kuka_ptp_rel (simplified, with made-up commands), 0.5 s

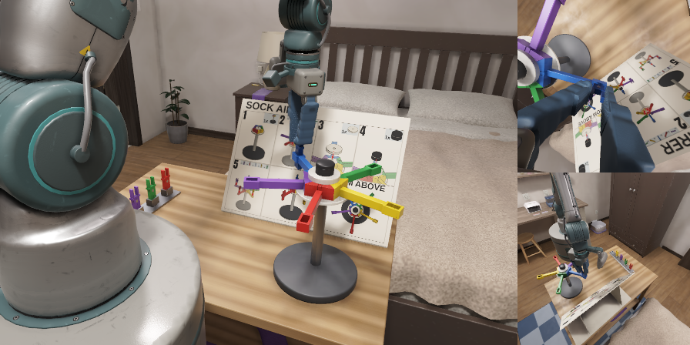R joints -4 27 111 -1 42 38, 516 20 251, 1 0 -100, 57 82 1, 21. Torso joints 249. Camera -121 -410 543, 69 58 -44, 65 -76 1

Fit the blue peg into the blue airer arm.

PTP_REL {A1 0.07, A2 1.14, A3 0.36, A4 -0.01, A5 -1.50, A6 -0.05}
GRIP(9.1)
